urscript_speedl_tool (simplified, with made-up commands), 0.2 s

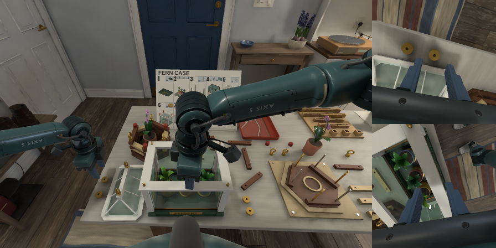R 13 397 240, 0 100 1, -15 1 -99, 40. L -322 553 360, -1 100 -3, 0 3 100, 40. Base. Head 0 42. Camera 630, 0 67 74, 100 0 0

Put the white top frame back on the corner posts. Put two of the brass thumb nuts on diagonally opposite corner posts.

right: speedl(in_tool([0.216, -0.045, -0.023, -0.02, 0.01, 1.12]), a=5)
right: rq_move(163)
left: speedl(in_tool([-0.002, 0.001, 0.018, 0.00, 0.00, 0.00]), a=5)
left: rq_move(163)
set_base([0.000, 0.000, 0.00])
set_head([0.00, 0.00])
